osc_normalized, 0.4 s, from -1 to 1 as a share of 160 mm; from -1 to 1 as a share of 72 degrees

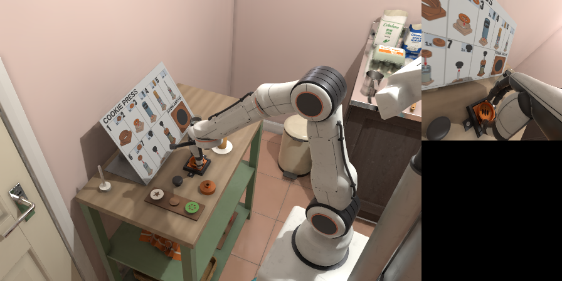R 588 -128 47, 3 -5 -100, 66 -75 5, 52, tips 21 30 176, 34 103 178, 9 103 178, -14 59 83, -31 58 76. Base. Camera 28 691 1057, 38 -62 -68, -85 -52 0

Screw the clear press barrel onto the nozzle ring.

[0.000, -0.001, 0.081, 0.000, 0.002, 0.014, 0.16, 0.005, -0.001, 0.002, 0.000, 0.000, 0.000, 0.000, 0.006, -0.001, 0.001, 0.002, 0.030, -0.002, -0.003, 0.017, 0.000, 0.000, 0.000]
